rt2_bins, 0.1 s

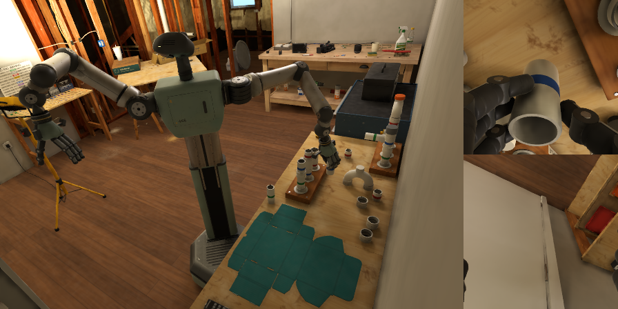R 403 -496 605, 16 -1 -99, 14 99 1, 126, tips 0 -75 145, 23 74 147, 0 74 147, -23 74 147. L 184 662 185, -4 25 -97, -96 -29 -3, 35, tips 0 24 144, 23 -15 144, 0 -29 147, -23 -20 146. Base. Camera 1319 109 1102, -83 3 -55, 12 99 -13

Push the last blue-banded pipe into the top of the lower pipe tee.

0 128 128 128 128 128 128 0 128 128 128 128 128 128 128 128 128 128 128 128 108 125 141 127 127 146 213 128 128 128 128 128 128 128 128 128 128 128 128 128 128 128
